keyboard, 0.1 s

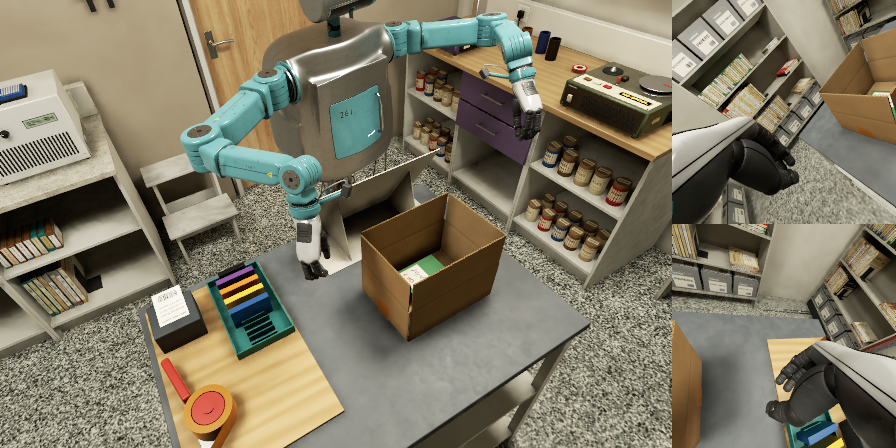R -79 712 621, 21 94 26, -26 32 -91, 25, tips 15 27 124, 21 67 125, 4 67 125. L 456 640 984, 2 100 -8, -26 9 96, 6, tips 15 -36 124, 21 -57 125, 4 -57 125. Base. Camera 972, -5 69 72, 100 7 0

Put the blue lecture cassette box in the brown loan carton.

R> a21 f7 s4 k2 q5 j1
